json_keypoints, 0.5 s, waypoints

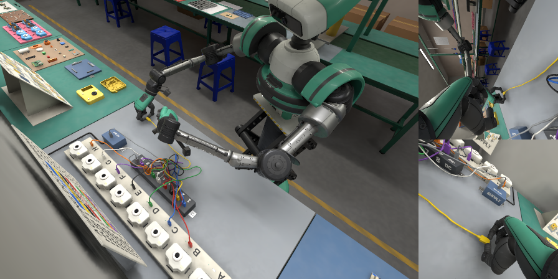R 570 -295 4, -2 2 -100, 95 31 -1, 1, tips 18 35 106, 19 59 107, 7 45 64, -10 41 57, -22 41 52. L 552 -65 164, 45 -60 -67, 79 62 -2, 13, tips 17 -27 107, 18 -66 108, 6 -44 74, -10 -40 66, -21 -39 60. Base. Camera 658 577 796, -31 -59 -74, -91 40 6
{"right": {"points": [572.2, -297.0, 123.6, 559.6, -297.9, 3.7, 580.0, -291.3, 3.5], "thumb": [17.6, 35.1, 105.6], "index": [18.9, 58.5, 107.3], "middle": [6.5, 44.6, 64.0], "ring": [-9.9, 41.2, 57.4], "little": [-21.7, 40.8, 52.2]}, "left": {"points": [498.2, 6.2, 243.8, 564.8, -55.2, 163.4, 538.8, -75.6, 164.2], "thumb": [17.2, -27.1, 106.6], "index": [17.6, -66.4, 108.2], "middle": [6.5, -43.8, 74.1], "ring": [-9.7, -40.3, 65.7], "little": [-21.0, -38.8, 59.7]}, "base": [0.0, 0.0, 0.000]}

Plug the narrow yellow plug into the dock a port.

{"right": {"points": [572.9, -266.2, 172.2, 535.3, -229.0, 64.0, 552.8, -219.5, 63.0], "thumb": [19.6, 52.6, 95.6], "index": [22.0, 41.4, 96.7], "middle": [6.6, 45.0, 62.8], "ring": [-9.9, 42.7, 55.7], "little": [-21.6, 41.5, 51.5]}, "left": {"points": [492.7, -7.0, 248.2, 559.4, -68.3, 167.8, 533.3, -88.8, 168.6], "thumb": [17.2, -27.2, 106.0], "index": [17.6, -66.5, 108.2], "middle": [6.5, -43.7, 73.4], "ring": [-9.7, -40.3, 65.4], "little": [-20.8, -38.7, 59.8]}}
